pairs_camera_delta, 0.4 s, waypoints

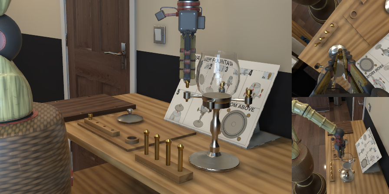R 120 -70 1102, 1 97 23, 13 -23 96, 15. Camera 446, 0 -97 -23

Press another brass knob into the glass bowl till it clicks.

position x=-1 y=+9 z=+3 grip=-14
